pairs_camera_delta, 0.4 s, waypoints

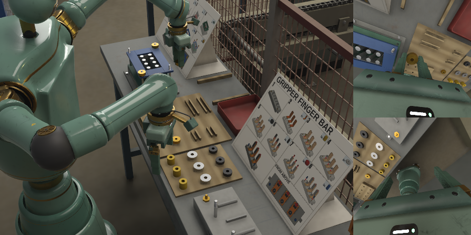R -36 99 1220, 2 80 61, -26 59 -77, 110. L 8 -210 1712, 3 80 60, 45 52 -72, 29. Base. Camera 1041, -2 -79 -61

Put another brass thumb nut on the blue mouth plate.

R: position x=+0 y=+0 z=+0 | L: position x=-33 y=-17 z=+43 rotation rx=-0.4 ry=-20.8 rz=-15.1 grip=-29 | base forward=+0 left=+0 turn_left=+0.0
